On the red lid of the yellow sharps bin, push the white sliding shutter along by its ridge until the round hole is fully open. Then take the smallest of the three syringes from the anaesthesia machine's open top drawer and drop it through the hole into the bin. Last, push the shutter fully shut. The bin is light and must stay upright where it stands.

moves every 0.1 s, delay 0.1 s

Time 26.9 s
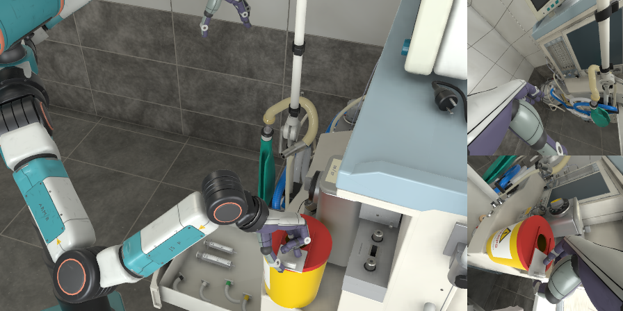C543 R526708400531587461570508571018t515522622i515572622m506536587r492532578l482533570e431708390 L494657535500600500408500461093t515510622i521397619m504395623r487394619l472399598e421638584

R504525511i502503501
R505525513e505505506
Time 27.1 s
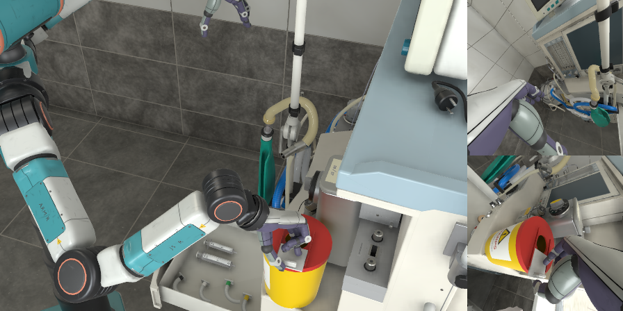C543 R527708401532586461570507571017t515522622i515570621m506536587r492532578l482533570e431708391 L494657535500600500408500461093t515510622i521397619m504395623r487394619l472399598e421638584

R505525515i502505502
R505525515i502507502
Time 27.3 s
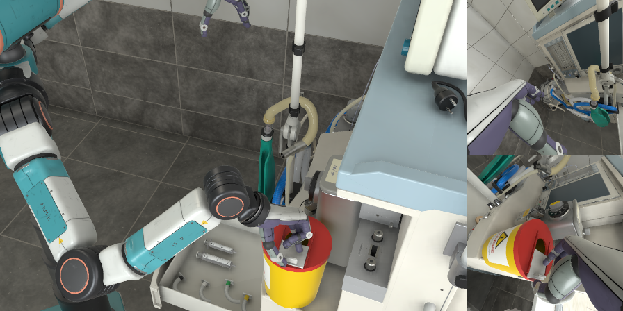C543 R528708404532586461570506571016t515522622i515569621m506536587r492532578l482533570e433709392 L494657535500600500408500461093t515510622i521397619m504395623r487394619l472399598e421638584

R505525515i502508502
R505526515i502509501
